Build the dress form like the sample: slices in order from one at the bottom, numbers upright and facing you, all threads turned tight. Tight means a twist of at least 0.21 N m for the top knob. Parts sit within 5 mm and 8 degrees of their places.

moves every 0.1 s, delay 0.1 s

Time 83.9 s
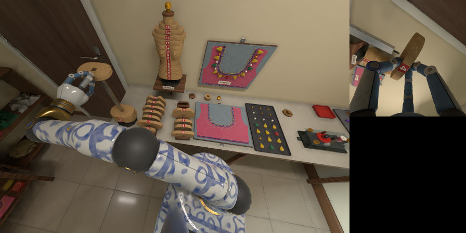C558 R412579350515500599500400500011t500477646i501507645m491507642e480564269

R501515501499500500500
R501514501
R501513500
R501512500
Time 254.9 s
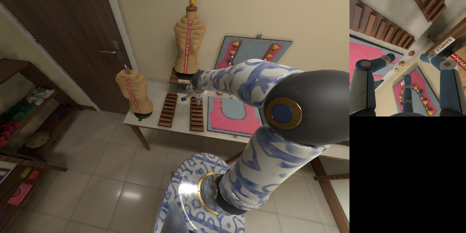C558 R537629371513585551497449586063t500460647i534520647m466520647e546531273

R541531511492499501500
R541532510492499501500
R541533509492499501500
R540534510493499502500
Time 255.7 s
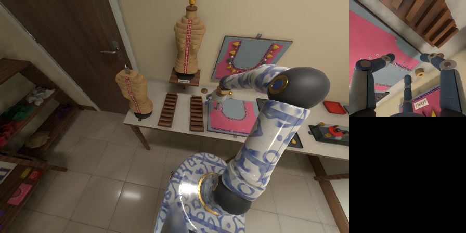C558 R573659380507595529496471596063t500460647i534520647m466520647e569547297

R525522506497499501500
R517515504498500500500
R509507502
hold
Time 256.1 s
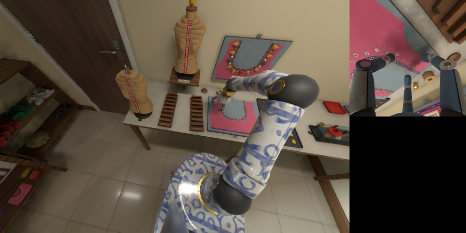C558 R583668382506597524495476597063t500460647i534520647m466520647e578556303

hold
hold
hold
R500495500e504497499
R500488500e504489499
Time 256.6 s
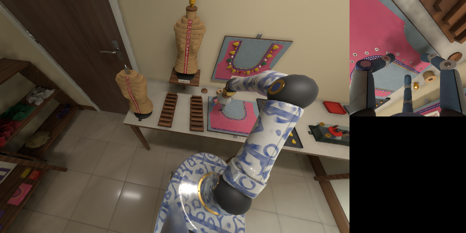C558 R583668382506597524495476597063t500460647i534520647m466520647e578557304

R500480500e502481499
R499475500e500477498
R500475500e500477498
R500477499e500478499
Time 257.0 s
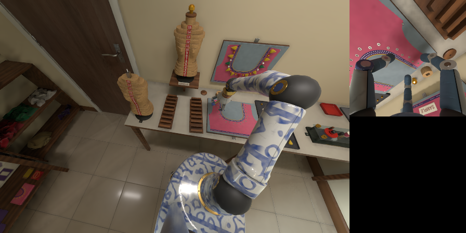C558 R583667382506597525495476597063t500460647i534520647m466520647e579556303

R500478500e500478499
R500479500e500479500
R500480500e500480501
R500484500e500482502
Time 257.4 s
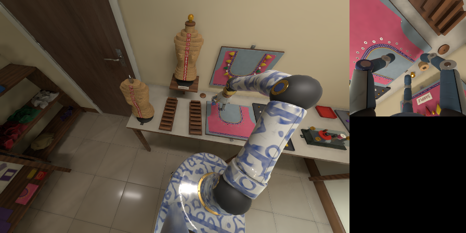C558 R583666382506597525495476597063t500460647i534520647m466520647e579556303

R500492500e500488503
R500498500e500496501
hold
hold
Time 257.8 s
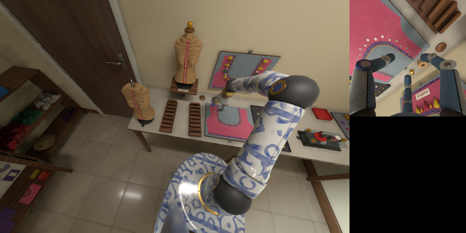C558 R583668382506597524495476597063t500460647i534520647m466520647e579557304

hold
hold
B503503500
B511510500
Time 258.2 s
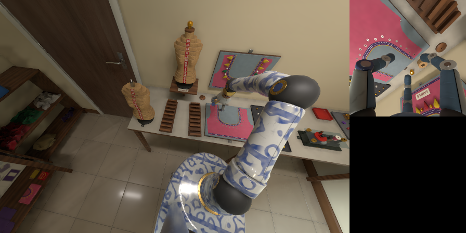C558 R583668382506597525495476597063t500460647i534520647m466520647e579557303

B520518500
B528525500
B533529501
B535531501
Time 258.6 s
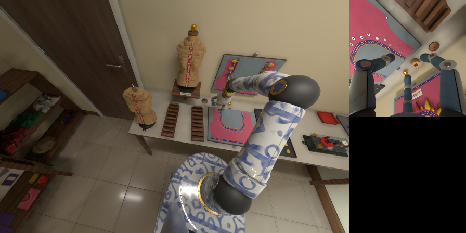C558 R583668382506597525495476597063t500460647i534520647m466520647e580557301

B533530500
B529527500
B523521500
B514512500
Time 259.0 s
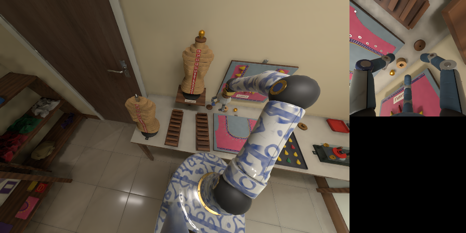C558 R583668382506597524495476597063t500460647i534520647m466520647e580557302

hold
hold
hold
hold
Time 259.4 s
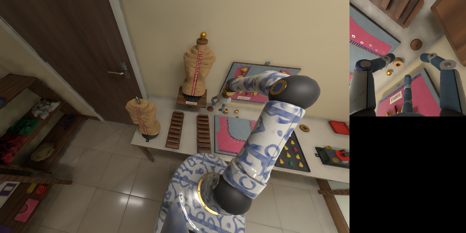C558 R583668382506597525495476597063t500460647i534520647m466520647e579557304

R506505502499500500500
R514511504498500500500
R522520507497499501500
R528525509496499501500
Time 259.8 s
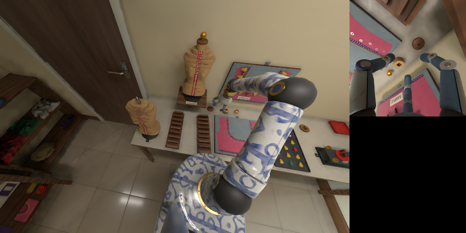C558 R587671384506597522495478597063t500460647i534520647m466520647e581560305

R534529511496499501500
R535530512496499501500
R534529512497499501500
R531526512498499500500
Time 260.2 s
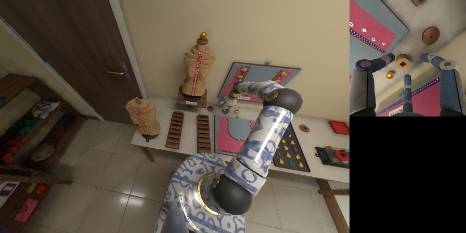C558 R601684388503599516494484599063t500460647i534520647m466520647e589575311

R523519510499499500500
R514512507499499500500
R507505504
R502501502
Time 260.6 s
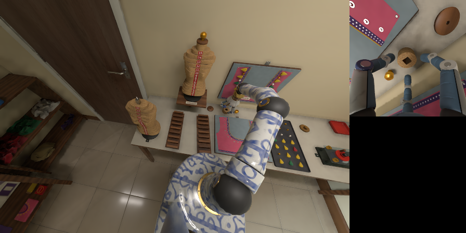C558 R610692392502599513492487599063t500460647i534520647m466520647e594589314

hold
hold
hold
R500509500
R501518501500500499500
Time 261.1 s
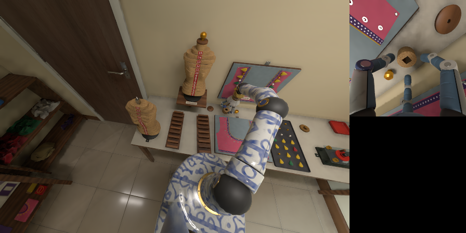C558 R610692392502599514492487599063t500460647i534520647m466520647e594590315

R501520501
R500516500
R500509500
hold
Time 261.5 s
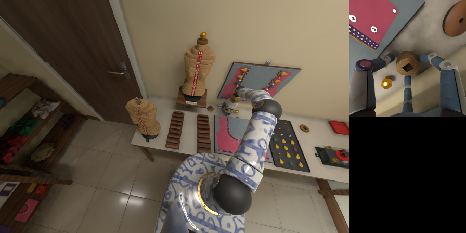C558 R611700393503599513492487599063t500460647i534520647m466520647e593595316

hold
hold
R500500500t500505500i495497500m505497500
R500501500
Rt500505500
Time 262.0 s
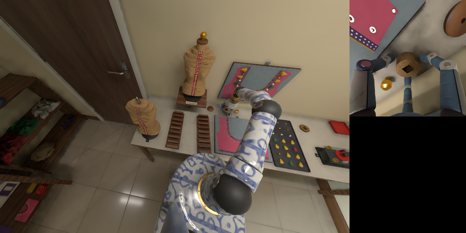C558 R611701393503599514492487599058t500462647i532519647m468519647e593596317

R500501500t500505500i495497500m505497500
Rt500505500i495497500m505497500
Rt500505500i495497500m505497500
Rt500504499i495497498m506497498
R500499500t500511496i486492494m514492494
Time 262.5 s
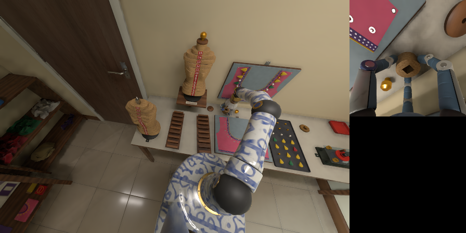C558 R611701393503599514492487599049t500467647i528516647m472516647e593596317

R500498500t500517493i478487489m522487489
R500496500t500518493i478487489m522487489
R500490499
R499483499i478488490
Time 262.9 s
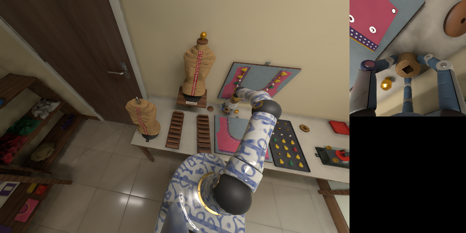C558 R611700393503599514492487599046t500468646i527515646m474515646e593596317

R495479498
R489476495500499500500
R479471491499499500500
R470467487499499500500
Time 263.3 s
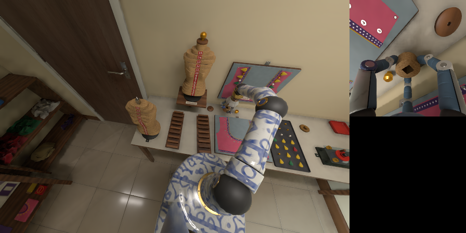C558 R608692391503599514492486599046t500468646i527515646m474515646e592588314

R464466485498498500500e488462488
R461466484
R460467485498499501500
R458467486498498500500
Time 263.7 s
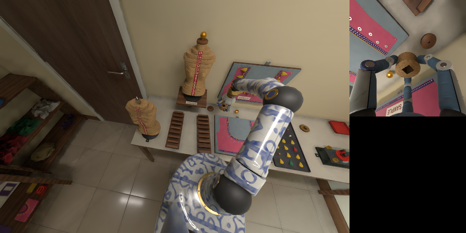C558 R593677385504599512490488599046t500468646i527515646m474515646e587570310

R457468486498498500500
R457469486498498500500
R456469487498498500500
R456470488
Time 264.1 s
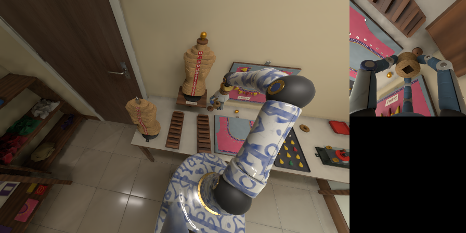C558 R575663379504599511487490599046t500468646i527515646m474515646e577557304

R456471489498499501500
R455471490498498501500
R454472492499498500500
R453472492499498500500
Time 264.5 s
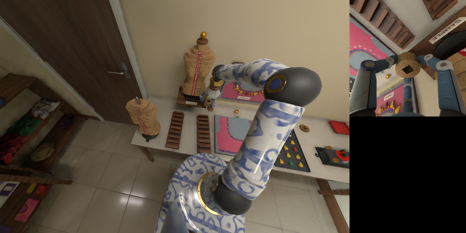C558 R556650374504600509485492598046t500468646i527515646m474515646e567548299

R453473492
R454474493499499500500e484493495
R453474493
R453474494500499500500
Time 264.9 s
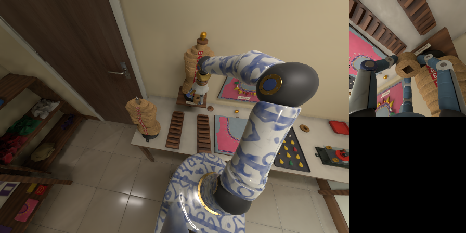C558 R535638370504600508482493598046t500468646i527515646m474515646e558543296

R453475493500498500500
R452475492
R453475492501499501500
R453475491501499501500
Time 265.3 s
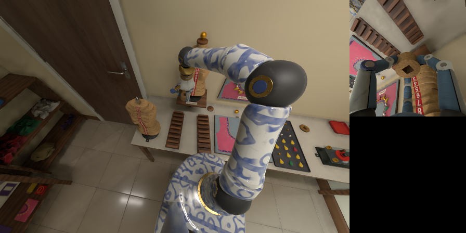C558 R511626367504600509480492598046t500468646i527515646m474515646e548541294

R453476489501499500500
R453477489501499500500
R453476488501499501500
R454476487501499501500
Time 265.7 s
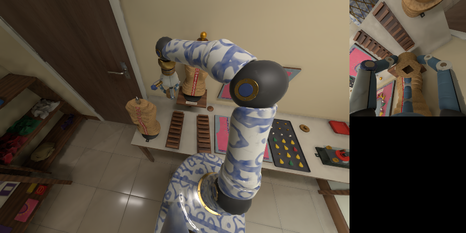C558 R491615362504599510479491597046t500468646i527515646m474515646e539541294

R454475486501499501500
R454476486502499501500
R456478487502499502500
R460479487
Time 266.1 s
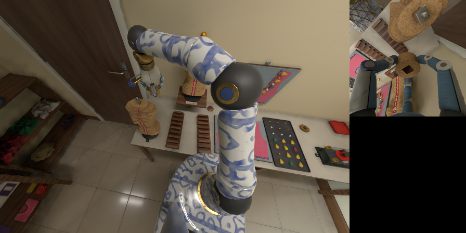C558 R473605357503599512478489597046t500468646i527515646m474515646e531543294

R470485490501499501500
R480490494
R491495497
hold
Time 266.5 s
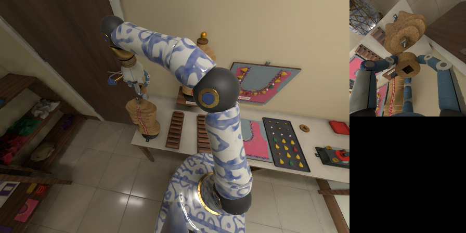C558 R459598353501599514477487596046t500468646i527515646m474515646e523546295

hold
hold
hold
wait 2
R495503493500500501500
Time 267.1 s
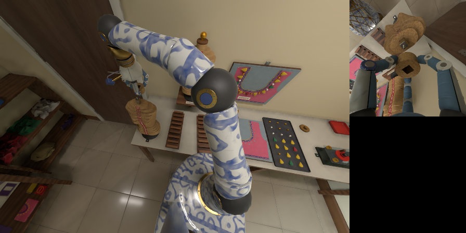C558 R459598352501599514477487596046t500468646i527515646m474515646e522546295

R490507486
R490511486499500501500e501499499
R493514490499499501500e502500502
R497515496
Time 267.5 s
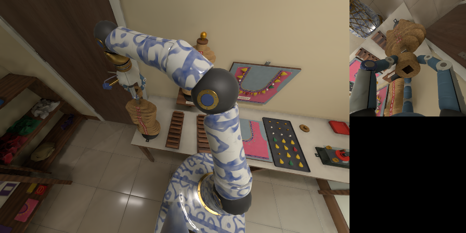C558 R455601348500599513477487596046t500468646i527515646m474515646e522545294

R499515498
R500516499
R501516500
R500516500
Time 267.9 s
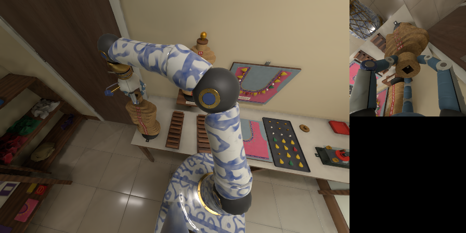C558 R454608347499599513476487596046t500468646i527515646m474515646e523545294

R500514500
R500508500
hold
hold
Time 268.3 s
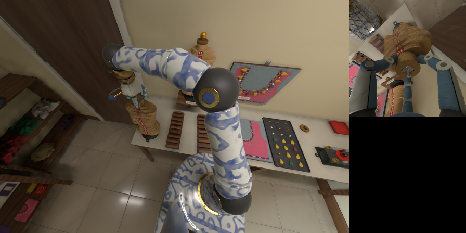C558 R454614347499599513476487596046t500468646i527515646m474515646e523546295

Rt500514496i482489493m518489493
Rt500500502i496497501m503497501
Rt500475505i517510505m482510505
Rt500459503i535521503m463521502
Rt500458499i541524499m459524499
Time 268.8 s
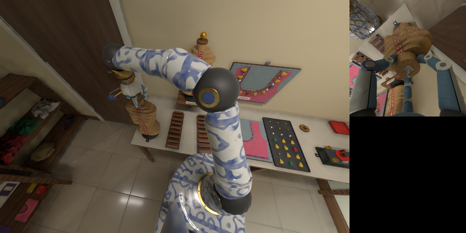C558 R454614347499599513476487596052t500464649i529516648m471516648e523546295

Rt500471495i530518495
Rt500486496i516509495m485509496
Rt500495498
Rt500498499
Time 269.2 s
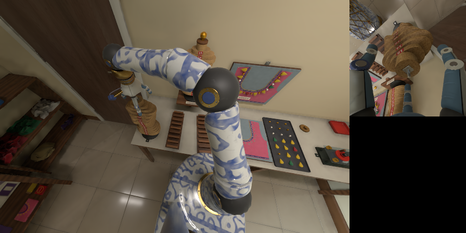C558 R454614347499599513476487596142t500420647i568540648m432539648e523546295

hold
hold
R500491500t500510500i495497500m504498499
R501483500t500513500i490494500m509495499
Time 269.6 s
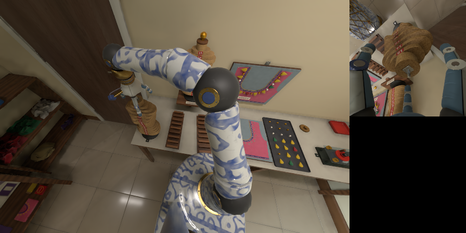C558 R454614347499599513476487596142t500418646i571541647m430540647e523546295

R501479499t500512500i490494500m509495500
R503479499t500508500i491494500m510495500
R512485500501498499500t500506500i490494500m510494500
R524492500503496498500t500505500i490494500m510494500
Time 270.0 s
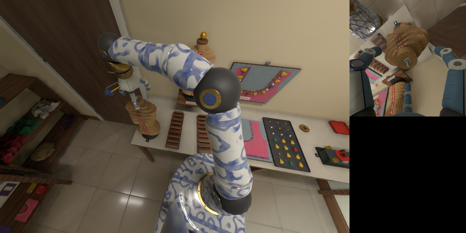C558 R455606347499599513476487596122t500432647i560534647m439535647e523545294

R538496500504494498500t500505500i490495500m509494500
R548498501504492498500t500506500i490495500m510494500
R553501502504491498500t500507500i490495500m510494500
R554503502504491498500t500507500i490494500m510494500
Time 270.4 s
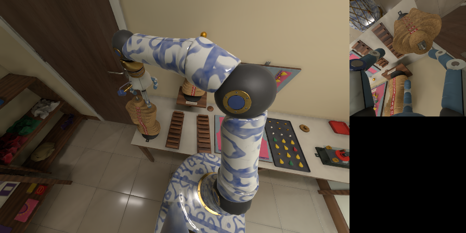C558 R470604347500598519467482593100t500439647i548528647m451528647e534537285

R553505502504490497500t500508500i490494496m510494496
R553506503504490497500t500508500i490494492m510494492
R553509504503490498500t500508499i491495490m509495490
R553511505502489499500t500509498i496497494m505498494
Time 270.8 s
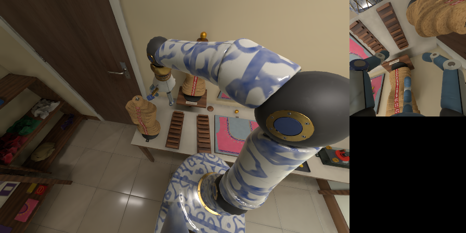C558 R493606348500597525453478585074t500448647i536521643m464520643e543530270

R551514507502489499500t500511493i498499497m502499497
R550516509501489499500t500511492
R549519510500488499500t500507500i493496497m507496497
R548522511500487499500t500499500i500500499m500500499
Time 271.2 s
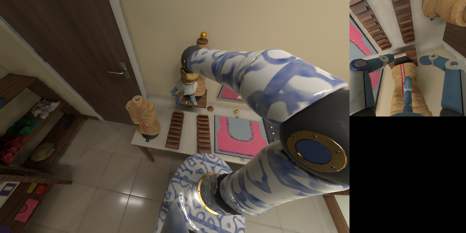C558 R516612351496596527439476576057t500461641i531518637m469518637e545528261

R546525513499487499500t500501497
R544528514498488499500t500505496i496498499m504498499
R541530516498488499500t500501497i502501501m498501501e527509527
R539531517498487499500t500500498
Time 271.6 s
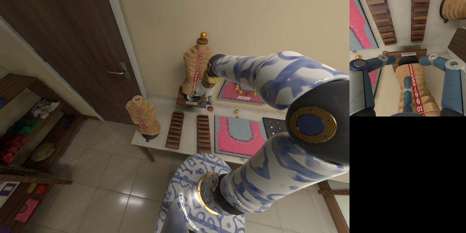C558 R536623357491597524426477563053t500464639i529517636m471517636e552530268

R538532519498488499500m497502501
R536535519498488498500
R533536520498488498500
R531537522497488498500
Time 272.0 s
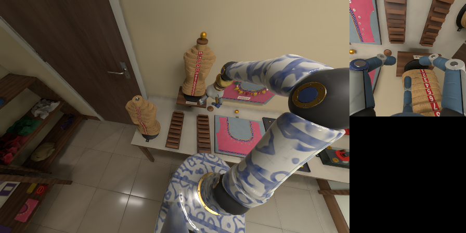C558 R553638365488597519415480548055t500464637i530518637m470518637e566537282

R529538523497489497500
R526538524498489496500
R524539525499488496500
R522540525499488496500
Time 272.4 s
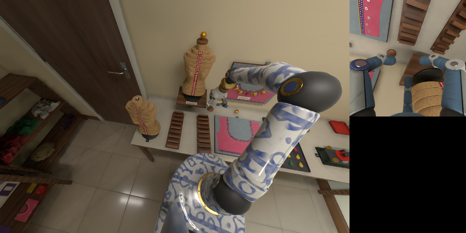C558 R566654374488599512407485533055t500464637i531518637m470518637e577550298

R520541526499489496500
R517542527499489495500
R514543528499488494500
R511543528500487494500
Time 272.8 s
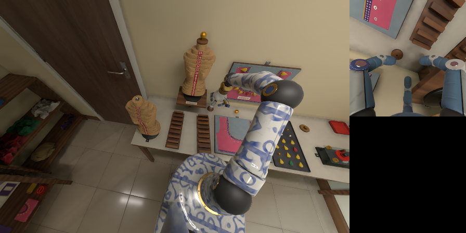C558 R575673386492599507402491516055t500464637i531518637m470518637e581568311

R507542526500488494500
R504538524500489494500
R500529519500491495500
R499519512500494497500
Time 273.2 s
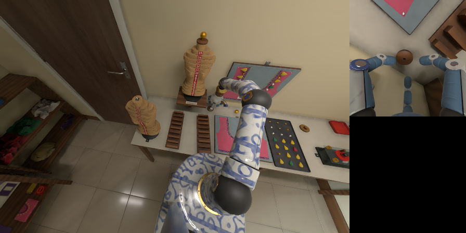C558 R580691396498600504400498498055t500464637i531518637m470518637e579590323

R499508506501497498500
R499502503
R499499501
hold
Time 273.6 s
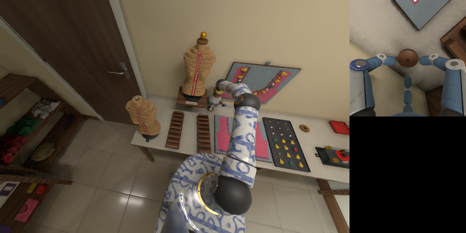C558 R579696400501600504400501492055t500464637i531518637m470518637e576596325

hold
R500507501
R501515501
R501516501
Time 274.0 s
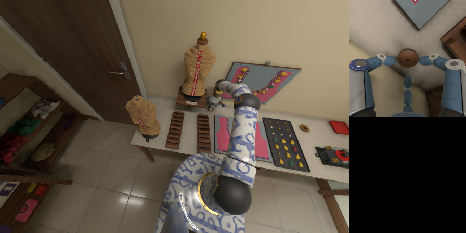C558 R579698400501600505400501492055t500464637i531518637m470518637e576597326

R500514500
R499511500
R500509500
R500505500
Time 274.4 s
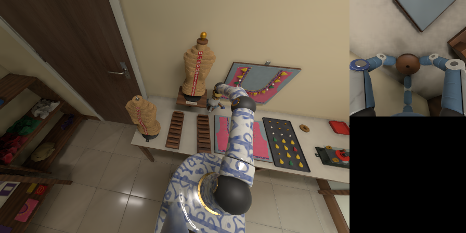C558 R580704400501600505400501492055t500464637i531518637m470518637e576602326

hold
hold
R500500500t500505496i496498496m503498496
R500498500t500504497i496498499m503498499
Rt500506497i493496498m506496498
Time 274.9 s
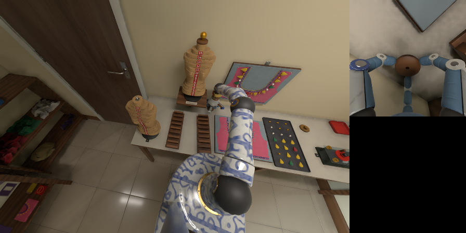C558 R580705400501600505400501492053t500465636i530517636m470517636e576603327

Ri496498500m504498500
Ri496498499m505497499
Rt500504498i496498498m505497498
Rt500505498
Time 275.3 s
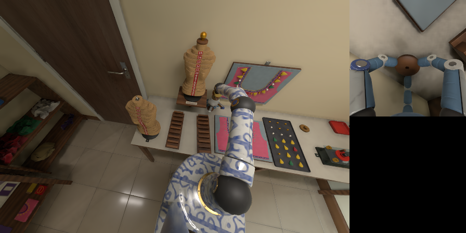C558 R580704400501600505400501492047t500468634i527515634m472516636e576602326

Rm506496497
R500499500
R500498500
R500497500
R500495500
